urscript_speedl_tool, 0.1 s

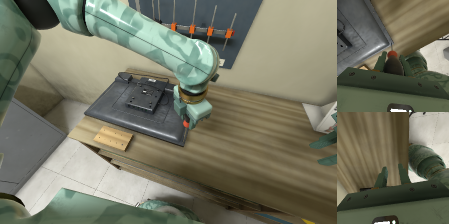R 370 295 100, -1 100 0, -20 -1 -98, 30. L 66 343 223, 6 100 1, 47 -2 -88, 35. Base. Head 11 53. Camera 1263, 0 80 60, 100 0 0

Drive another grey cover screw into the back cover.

speedl(in_tool([0.000, 0.000, 0.000, 0.00, 0.00, 0.00]), a=5) # right
rq_move(186) # right
speedl(in_tool([-0.004, 0.007, 0.000, -0.15, -0.02, 2.21]), a=5) # left
rq_move(255) # left
set_base([0.000, 0.000, 0.00])
set_head([0.00, 0.00])
